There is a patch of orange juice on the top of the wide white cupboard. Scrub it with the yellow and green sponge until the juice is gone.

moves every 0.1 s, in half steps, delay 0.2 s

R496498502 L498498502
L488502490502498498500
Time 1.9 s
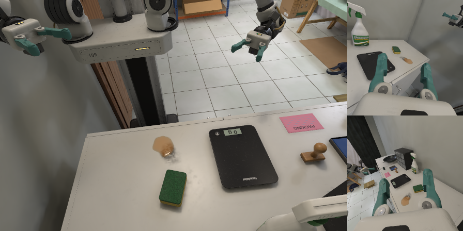C548 R433548350591507459460490409072e391495432 L551591391436507424424493564072e539524447

L472510474506496496500
L454518454510494492500
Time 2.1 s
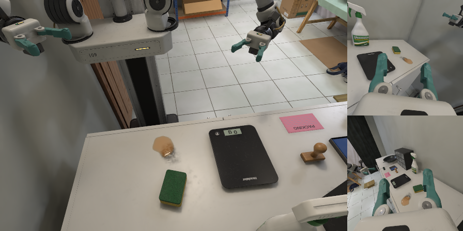C548 R433548350591507459460490409072e391495432 L551591391436507424423493564072e539524447

L442524438514490490500
L434530428516488490500
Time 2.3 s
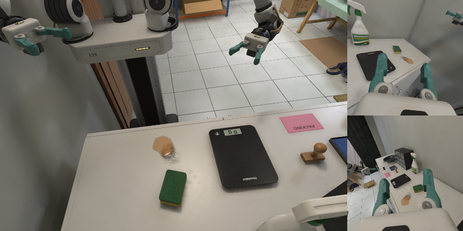C548 R433548350591507459460490409072e391495432 L548593388437510423422493562072e538523446

L428532424518488488500
L426534424520488488500
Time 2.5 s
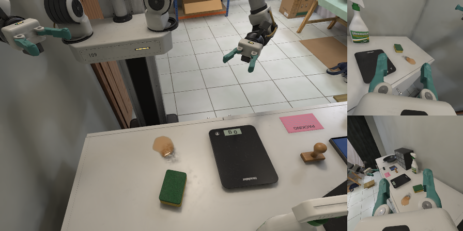C548 R432548350591507459460490409072e391495432 L541596381440516421420492559072e536521443

L425534422520488488500
L425532422518488488500
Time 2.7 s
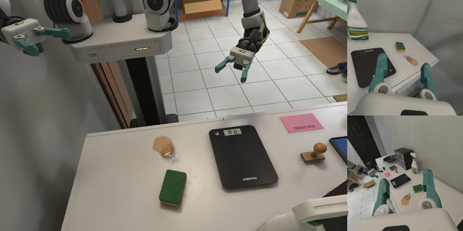C548 R432548350591507459460491409072e391495432 L534599372444524420417492556072e533519440

L425532422518486486500
L425534422518486486500
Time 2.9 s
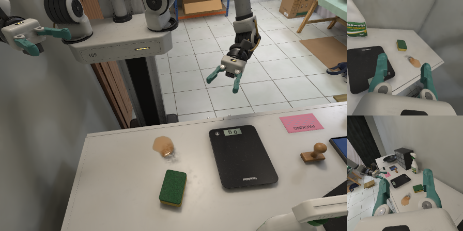C548 R432548350591507459460491409072e391495432 L527603364448531420415491552072e531518435

L425534422520486488500
L425532422520486488500e478508452
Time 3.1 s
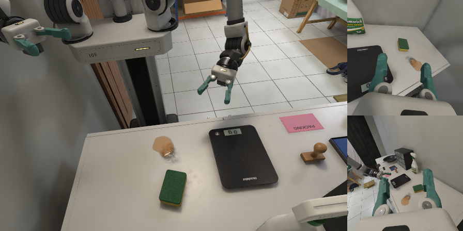C548 R432548349591507459460491409072e391495432 L520607356454538420412492547072e528517431

L427532422518486488500
L427534422518486486500e456512434
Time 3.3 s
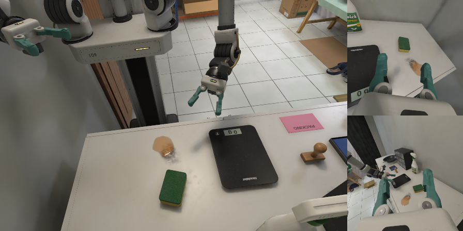C548 R432548350591507459460491409072e391495432 L512610348459545421410492543072e526517426

L428536424520486488500e425510418
L429538422518488488500e405512415
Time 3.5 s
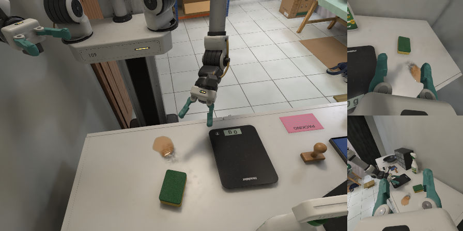C548 R432548350591507459460490409072e391494432 L505614340464552422408494538072e524519421

L433546422518488488500e395522415
L448552428516486488500e402534425
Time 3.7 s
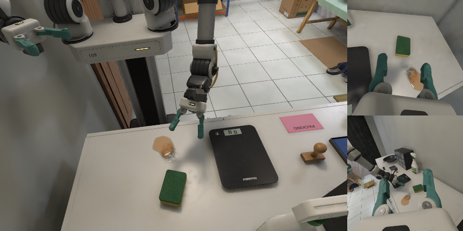C548 R432548350591507459460490409072e391495432 L498618332470559425406495534072e517520413

L462556438514488488500e414544439
L478552452512490490500e432546452
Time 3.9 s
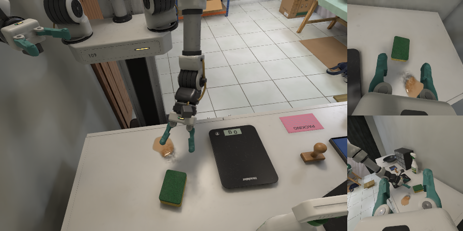C548 R432548349591507459460491409072e391495432 L491624324475564428405496530072e507522404

L490544468e452542466
L498528482e468528478
